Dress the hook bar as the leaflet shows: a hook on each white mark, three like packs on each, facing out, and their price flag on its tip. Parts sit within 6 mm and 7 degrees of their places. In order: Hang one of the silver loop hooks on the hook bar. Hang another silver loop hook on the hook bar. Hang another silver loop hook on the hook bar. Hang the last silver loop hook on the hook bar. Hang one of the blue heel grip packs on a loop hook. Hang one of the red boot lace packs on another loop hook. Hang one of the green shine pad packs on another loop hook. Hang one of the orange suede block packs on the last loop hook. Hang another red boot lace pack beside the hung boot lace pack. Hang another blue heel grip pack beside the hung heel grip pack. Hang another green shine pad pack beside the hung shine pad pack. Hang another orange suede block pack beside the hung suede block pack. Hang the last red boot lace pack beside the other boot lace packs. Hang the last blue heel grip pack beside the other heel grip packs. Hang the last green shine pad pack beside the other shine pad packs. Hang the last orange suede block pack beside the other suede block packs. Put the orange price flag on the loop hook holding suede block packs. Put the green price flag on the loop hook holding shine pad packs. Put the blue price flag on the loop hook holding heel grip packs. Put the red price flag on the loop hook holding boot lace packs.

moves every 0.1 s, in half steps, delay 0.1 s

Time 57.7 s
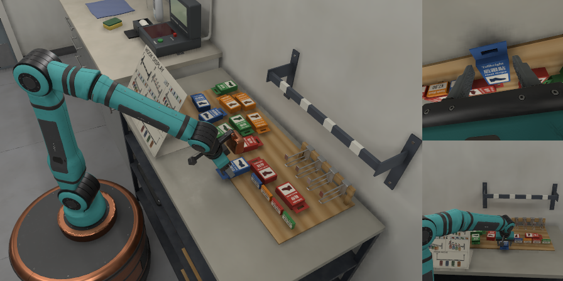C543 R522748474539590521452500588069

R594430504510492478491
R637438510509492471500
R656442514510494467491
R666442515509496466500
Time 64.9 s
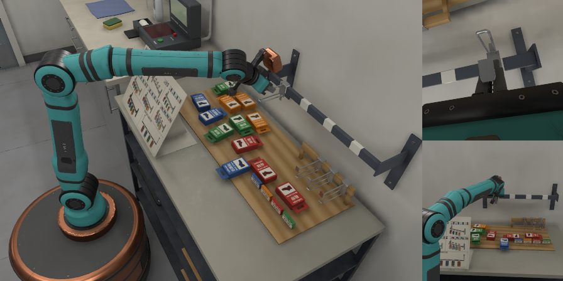C543 R562686515567564537452499588004

R497498501500500500528
hold
hold
hold
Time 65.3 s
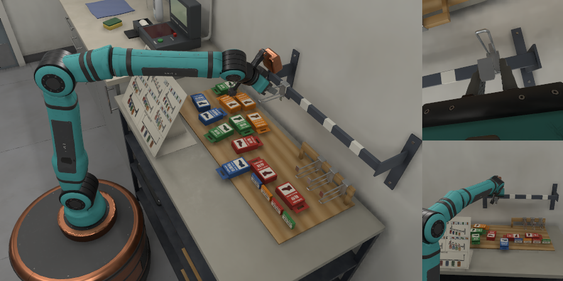C543 R562686515567564537452499588032

R495494497
R489486494
R482472490
R471452487
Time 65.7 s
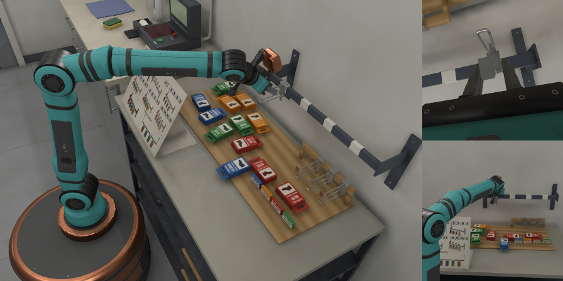C543 R561685514567564537452499588032

R467438477501502498500
R491440454503506490500
R526456430507512483500
R562500413505512482500
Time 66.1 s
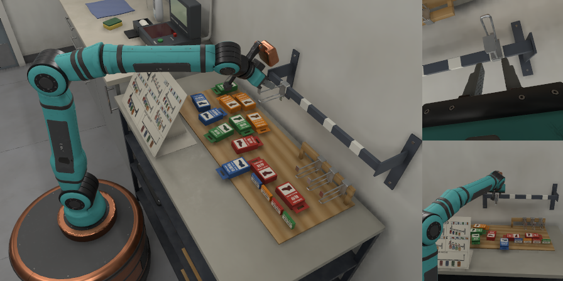C543 R558676509570562537454499589032

R576540406503510486500
R576580410498506495500
R567598417496502498500
R560610422497498503500
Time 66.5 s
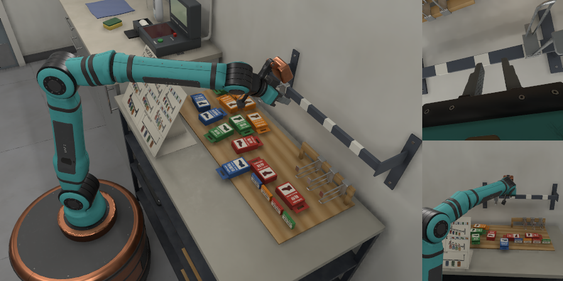C543 R571684493575556534459501591032

R556614424496496505500
R556616425496496505500
R555616424496496505500
R550616428496494505500
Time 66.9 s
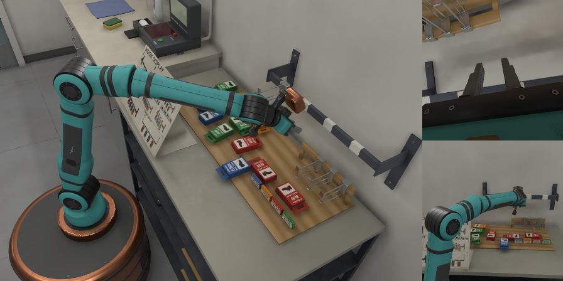C543 R582704480573559534456502590032

R544614432
R536604446500496504500
R525588459502496505500
R515564476
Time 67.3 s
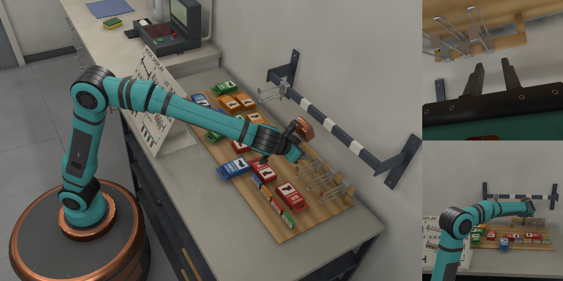C543 R590724469570561536454502589032

R507542486501498503500
R501520494
hold
hold
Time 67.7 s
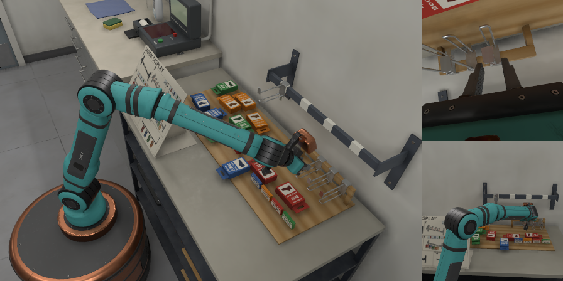C543 R591732466569562537452500588032

hold
R510510507
R522520514499498502500
R529528518
R528524515
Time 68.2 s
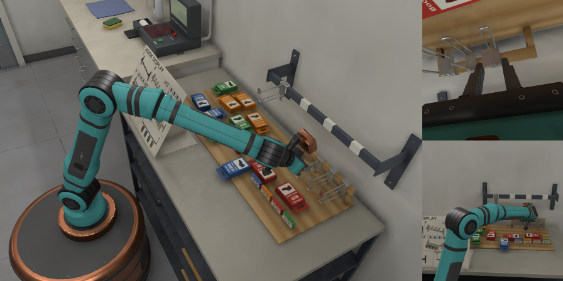C543 R593734467569563537452500588032

R517514511
R508506507
hold
hold
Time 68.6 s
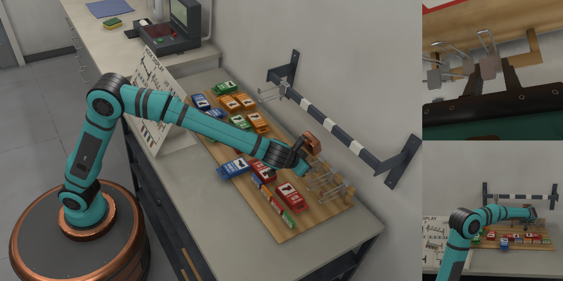C543 R597738469568563537452500588032

R497496501500500500468
hold
R499496502
hold
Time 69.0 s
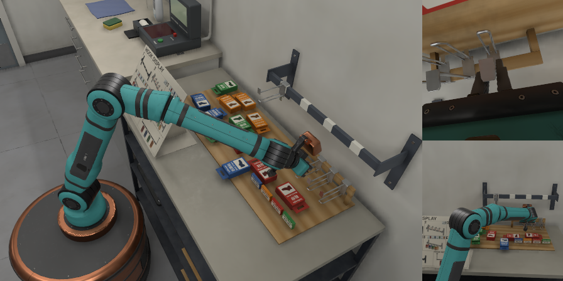C543 R597738469568563537452500588004

hold
hold
R497486501
R497474501
R497458501
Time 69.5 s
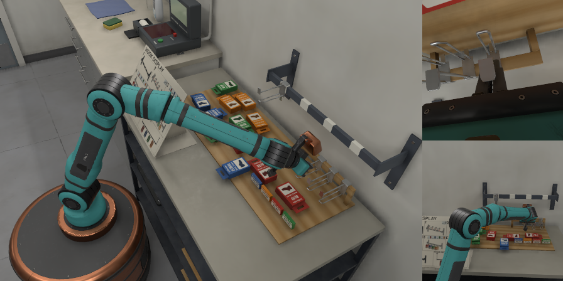C543 R597737469568564537452500588004

R497450501
R498454499
R496462498
R484474491
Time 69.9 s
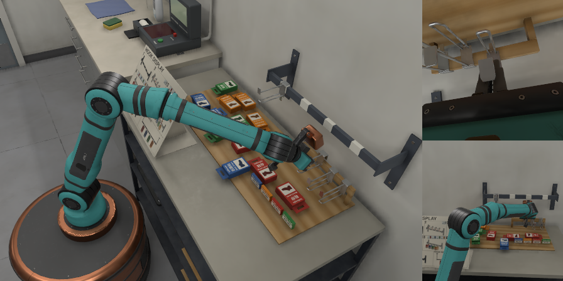C543 R597730469568564537452500588004

R469480485
R445480472
R428474465
R420450475500500500500
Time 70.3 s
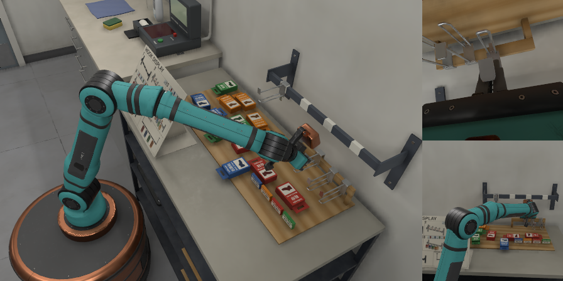C543 R592727466568563537452500588004

R423420494499498502500
R432390520498498504500
R440374531
R444366540
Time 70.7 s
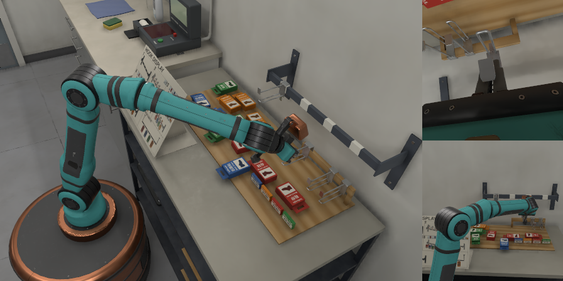C543 R579713466567564537451500587004

R446364543
R453366552501500498500
R464372556501502498500
R484396562
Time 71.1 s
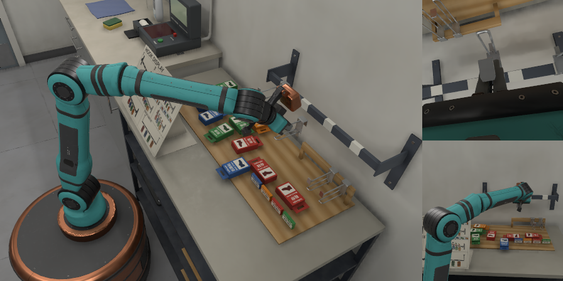C543 R570690474567565537451500587004

R501422564
R512454554
R510474540
R505486521
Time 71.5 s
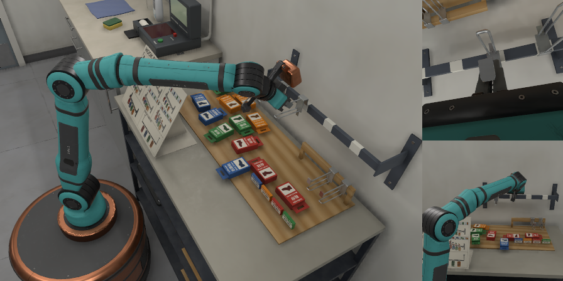C543 R571678484567565536452500588004

hold
hold
hold
R506496506
R515498510
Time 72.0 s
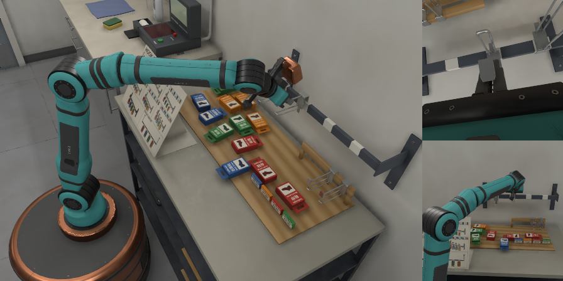C543 R571677486567564537452500588004

R522500514
R522502514
R513502509
R506508506
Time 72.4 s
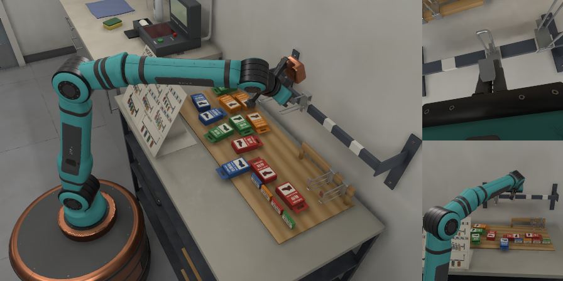C543 R575678488567564537452500588004

R499516502
R499526502
R499532502
R497532501
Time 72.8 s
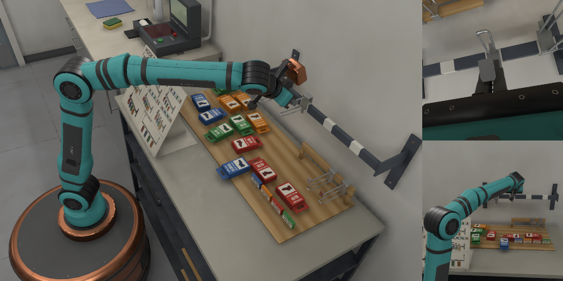C543 R576680488567564537452500588004

R497524501503500499500
R497516501
hold
hold
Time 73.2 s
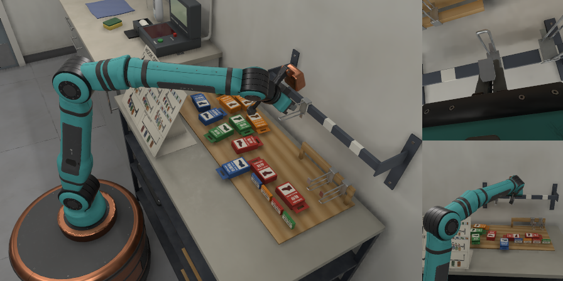C543 R576685488567564537452499588004

R497498501
hold
hold
R497498501499500502528
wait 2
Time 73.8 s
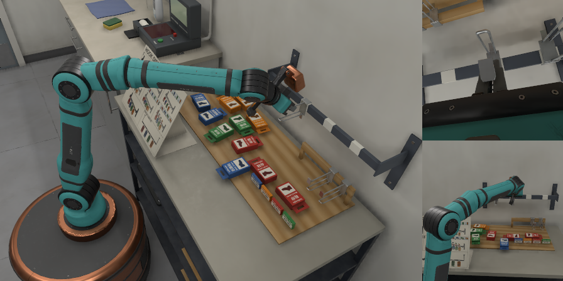C543 R576686488567564537452499588004

hold
hold
hold
R492490498
R487480495
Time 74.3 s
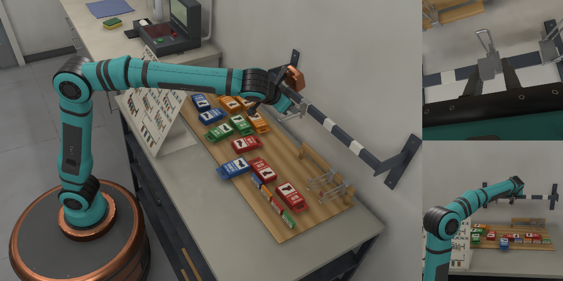C543 R576686488567565537452499588032

R476462489
R467444482
R479438463505502496500
R509446437510506490500
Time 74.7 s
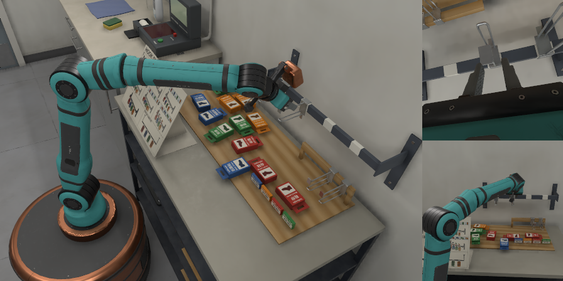C543 R572680486567564537452499588032

R545484417512508486500
R568536409508506489500
R570584417
R563616429498498499500
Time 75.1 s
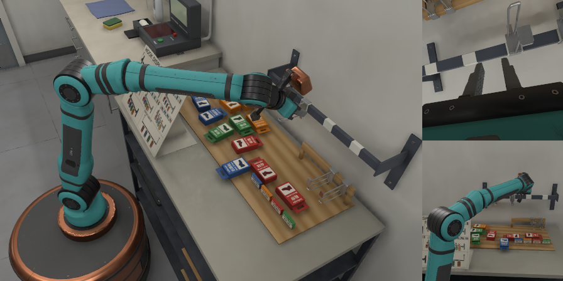C543 R580679473572558538455497589032

R555632440495496502500
R550638445494496504500
R550640447495498502500
R547638445495498502500
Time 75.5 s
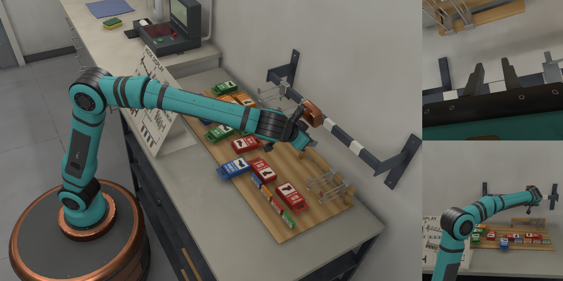C543 R590702462571560538453499588032

R541630452495498502500
R533614463496498503500
R523590474
R513564484498500504500
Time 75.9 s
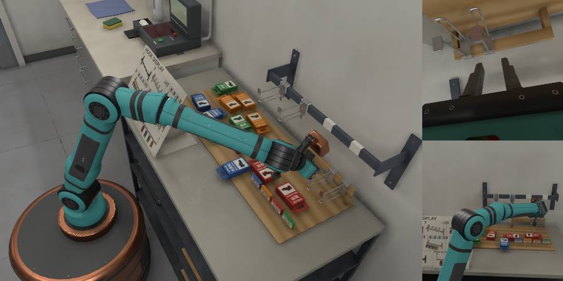C543 R598725454569561538452500588032

R505534491
R500514496
hold
hold
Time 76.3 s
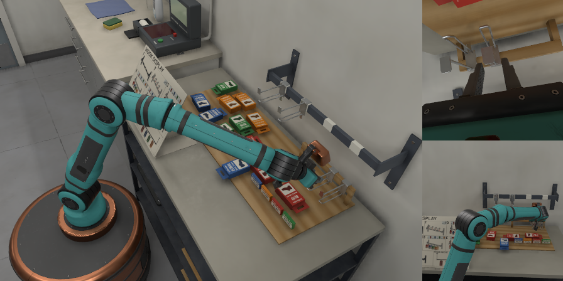C543 R599732452568563537452500588032

hold
R510508507
R522520514
R529528518
R525524516
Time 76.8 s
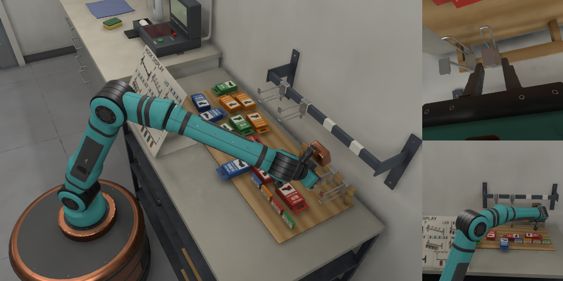C543 R601734453568563537452500588032

R516514513500500500500
R507506508
hold
hold
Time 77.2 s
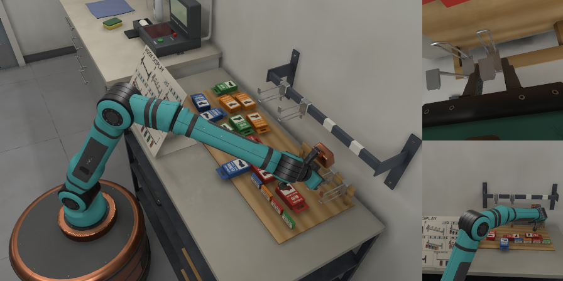C543 R605737456568563537452500588032

R498496499500500500468
hold
hold
hold
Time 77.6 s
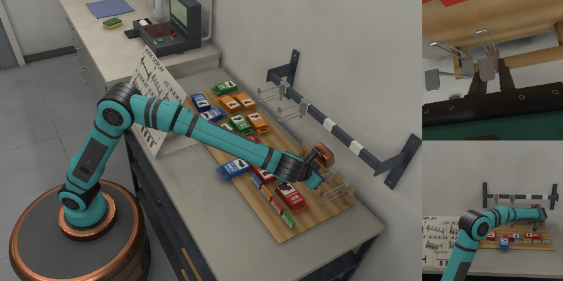C543 R605737456568563537452500588009

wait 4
R497486501
R497474501
R497458501
R497450501
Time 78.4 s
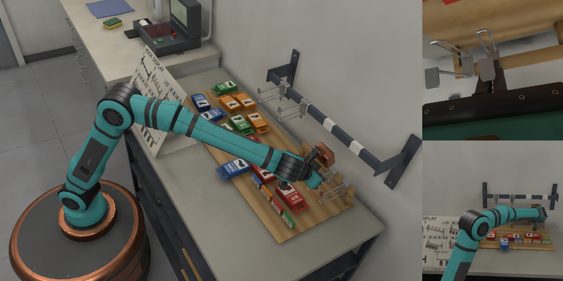C543 R605736456568563537452500588004

R496452498
R494462499
R484474491
R469480486
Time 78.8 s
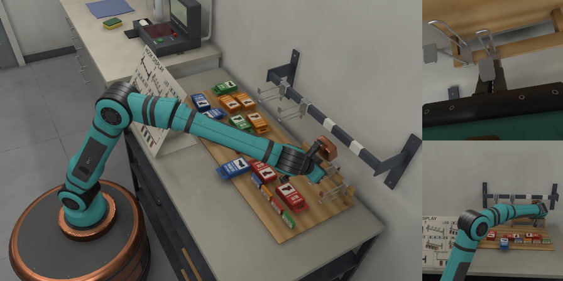C543 R605729455568563537452500588004

R447482471
R428474465
R421442469497496501500
R425404482495492504500
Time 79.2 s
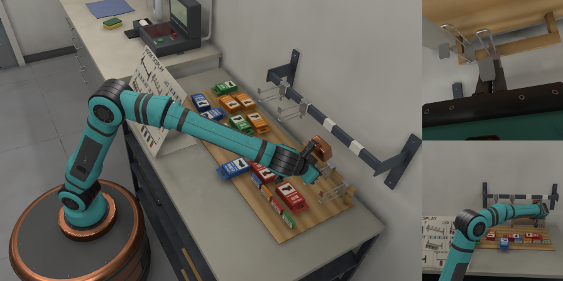C543 R598726452568563537452500588004

R436368499495490504500
R445348508496492502500
R454338515
R461338521498502499500
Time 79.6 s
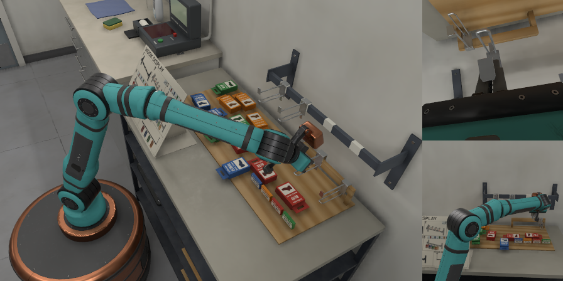C543 R586707450565565539448501585004

R484358534501506498500
R503384544504508498500
R520424544
R520456537504504498500
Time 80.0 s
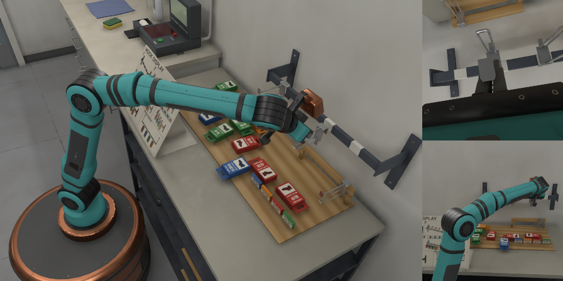C543 R582682455566565537450501587004

R513480521
R504490509503502499500
hold
hold
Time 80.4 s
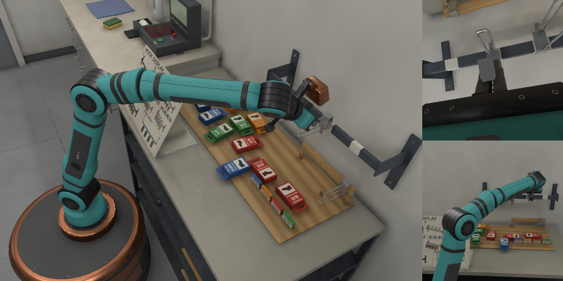C543 R586677460567564537452500588004

hold
R506496506
R516496513
R524498515
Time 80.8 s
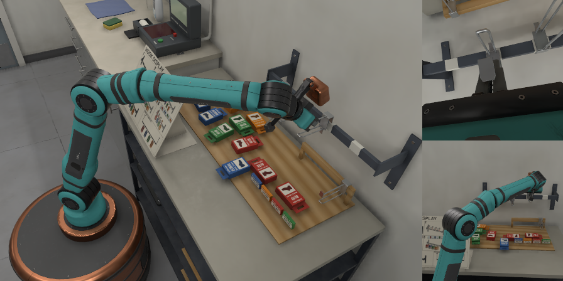C543 R586677460567564537452500588004

R524500515
R514502508
R506506506
R499518502
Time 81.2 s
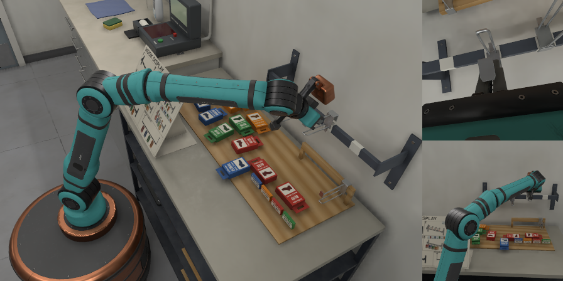C543 R590678462567564537452500588004

R499528502
R499532502
R497530501
R497524501
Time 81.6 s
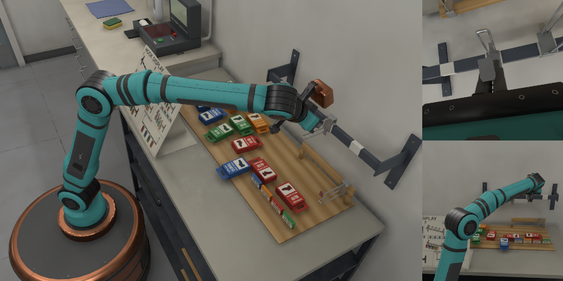C543 R590682462567564537452500588004

R497516501
hold
hold
hold
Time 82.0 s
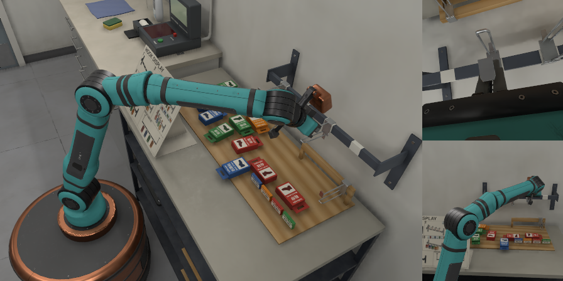C543 R590686462567564537452500588004

R497498501500500500528
hold
hold
hold
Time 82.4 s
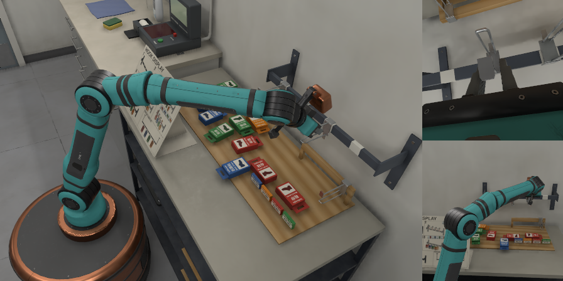C543 R590686462567564537452500588032

R492490498
R487480495
R476462489
R465442481
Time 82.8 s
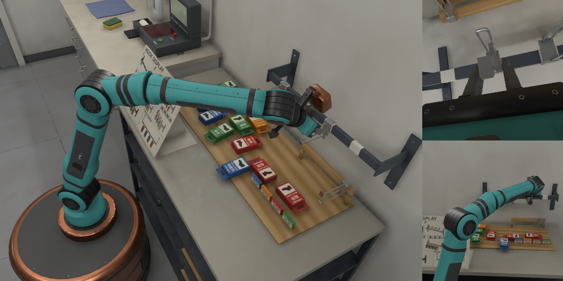C543 R590685462567564537452499588032

R482436463500500488500
R522446439500496466500
R562480420499496456500
R584528409497502464500
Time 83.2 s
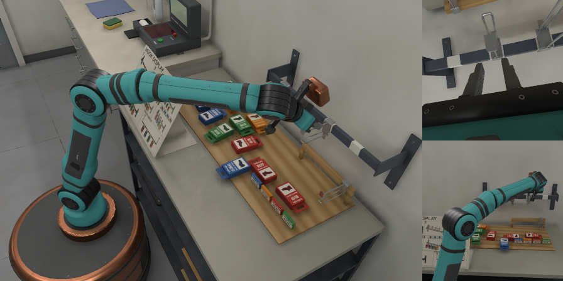C543 R587675457571559537452503587032

R577574420496506482500
R558612436499508497500
R539632453498504508500
R523644465491502513500
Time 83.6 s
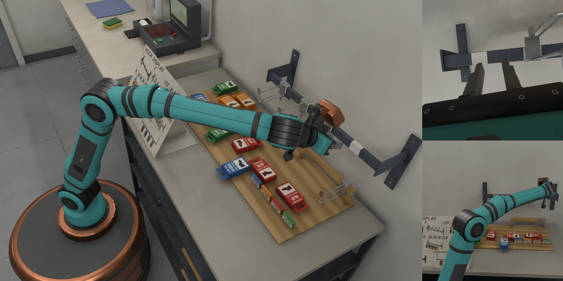C543 R601685442580549536454511588032

R516648474488498514500
R512650486492498516500
R511636497500498518500
R509620505508500518500
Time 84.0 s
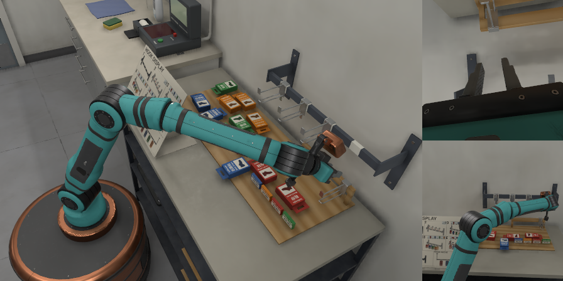C543 R605711437575557533453512587032

R505590507512500516500
R502562505512500511500
R501534503
R499512502503500504500
